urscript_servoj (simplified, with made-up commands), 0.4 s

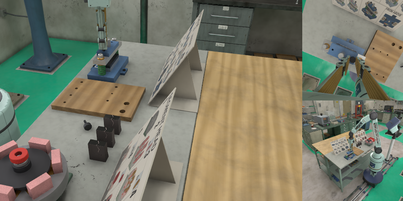R joints 49 12 126 1 42 24, 374 -395 1011, 0 1 -100, -96 -28 -1, 25. Torso joints 15. Base. Camera -727 -860 1515, 81 18 -56, 24 -97 2
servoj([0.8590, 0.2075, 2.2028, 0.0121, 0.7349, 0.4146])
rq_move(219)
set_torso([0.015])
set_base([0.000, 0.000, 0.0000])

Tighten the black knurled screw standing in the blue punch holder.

servoj([0.8559, 0.2117, 2.1995, 0.0054, 0.7402, 1.0865])
rq_move(234)
